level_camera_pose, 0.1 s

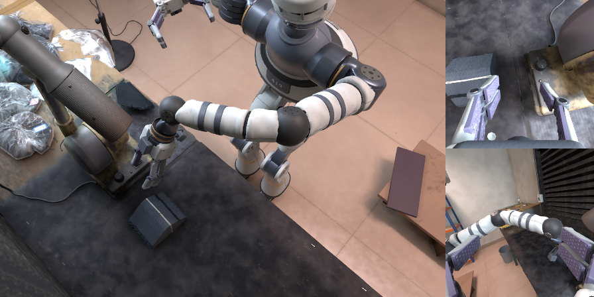R -48 700 701, 41 7 -91, -89 24 -39, 120. L -165 977 458, -38 88 -28, -58 0 82, 69. Camera 1074, 4 88 48, 100 -5 0
R488675425541507409411524461120 L459744365462588472442500582069

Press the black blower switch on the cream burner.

L454745371459587473445500584038
